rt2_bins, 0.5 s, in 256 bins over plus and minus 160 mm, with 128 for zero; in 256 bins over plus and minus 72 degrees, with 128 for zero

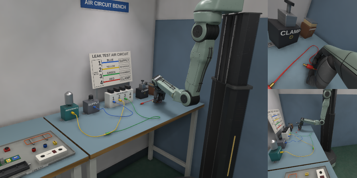R 201 -493 827, 10 -9 -99, -63 -78 0, 11, tips 22 34 129, 23 76 130, 8 53 89, -14 49 80. Base. Camera 616 1113 1413, -13 -95 -28, -99 12 3

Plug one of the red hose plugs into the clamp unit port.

0 130 132 121 128 128 128 229 128 128 128 128 129 128 128 128 128 128 128 128 128 128 128
